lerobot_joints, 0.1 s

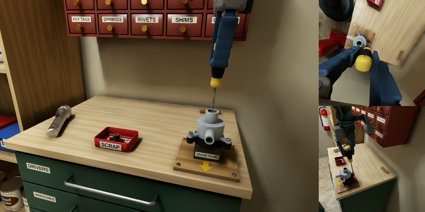R joints 52 39 78 7 60 51, 452 -500 235, 12 3 -99, 95 -28 10, 31. Torso joints 327. Camera 15 -307 284, 93 -13 -34, -13 -99 3
{"j1.pos": 52.2, "j2.pos": 38.9, "j3.pos": 78.2, "j4.pos": 7.3, "j5.pos": 60.0, "j6.pos": 50.7, "grip.pos": 34, "t1.pos": 326.9}

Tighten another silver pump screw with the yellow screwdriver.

{"j1.pos": 51.8, "j2.pos": 38.3, "j3.pos": 78.7, "j4.pos": 6.3, "j5.pos": 59.9, "j6.pos": 49.1, "grip.pos": 0, "t1.pos": 326.9}
